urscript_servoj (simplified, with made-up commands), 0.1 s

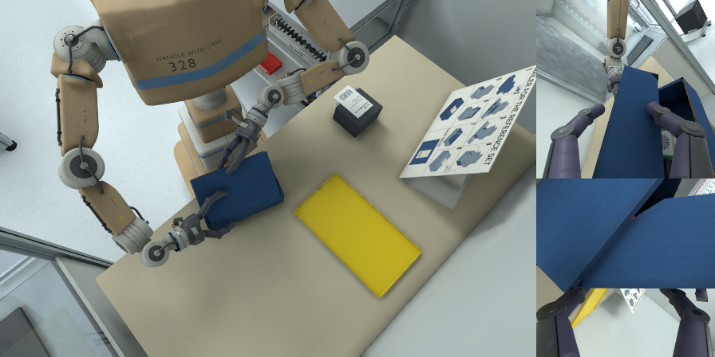R joints 78 27 -120 48 9 73 35, 467 -121 906, -20 92 -35, -59 17 79, 100, tips 0 -59 146, 0 58 147. L joints 57 28 -93 122 9 -36 95, 372 -74 982, 49 -84 -24, -65 -16 -75, 61, tips 0 40 146, 0 -38 147. Torso joints 490. Base. Camera 774 -130 1860, -33 15 -93, 45 89 -1
right: servoj([1.3608, 0.4717, -2.0901, 0.8435, 0.1548, 1.2714, 0.6147])
right: rq_move(53)
right: set_thumb([0.000, -0.059, 0.146])
right: set_index([0.000, 0.058, 0.147])
left: servoj([0.9872, 0.4932, -1.6231, 2.1287, 0.1628, -0.6287, 1.6515])
left: rq_move(131)
left: set_thumb([0.000, 0.040, 0.146])
left: set_index([0.000, -0.038, 0.147])
set_torso([0.490])
set_base([0.000, 0.000, 0.0000])

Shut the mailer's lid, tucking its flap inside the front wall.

right: servoj([1.3619, 0.4745, -2.0948, 0.8487, 0.1603, 1.2700, 0.6062])
left: servoj([0.9854, 0.4927, -1.6236, 2.1249, 0.1649, -0.6264, 1.6472])
left: rq_move(132)
left: set_thumb([0.000, 0.039, 0.146])
left: set_index([0.000, -0.037, 0.147])
set_base([0.000, 0.000, 0.0001])
